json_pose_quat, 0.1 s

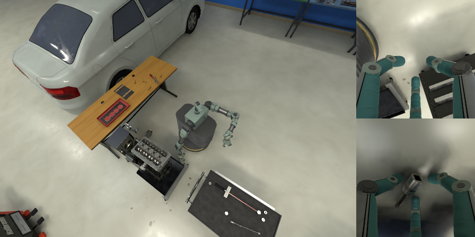R 87 -456 16, 1 -9 -100, 95 -31 4, 52, tips 0 -34 147, 29 16 146, -29 17 147. L 517 0 626, 17 0 -98, 92 35 16, 44, tips 0 30 147, 26 -15 146, -26 -15 146. Base. Camera 621 -795 2515, -39 31 -87, 73 68 -9
{"right": {"position": [0.087, -0.456, 0.016], "rotation": [0.039, 0.810, 0.585, -0.021], "gripper": 0.052, "thumb": [0.000, -0.034, 0.147], "index": [0.029, 0.016, 0.146], "middle": [-0.029, 0.017, 0.147]}, "left": {"position": [0.517, 0.000, 0.626], "rotation": [0.071, 0.568, 0.818, 0.050], "gripper": 0.044, "thumb": [0.000, 0.030, 0.147], "index": [0.026, -0.015, 0.146], "middle": [-0.026, -0.015, 0.146]}, "base": [0.000, 0.000, 0.000]}

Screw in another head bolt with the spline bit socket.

{"right": {"position": [0.087, -0.456, 0.015], "rotation": [0.040, 0.810, 0.585, -0.022], "gripper": 0.028, "thumb": [0.000, -0.022, 0.147], "index": [0.019, 0.011, 0.146], "middle": [-0.019, 0.011, 0.147]}, "left": {"gripper": 0.045}, "base": [0.000, 0.000, 0.001]}
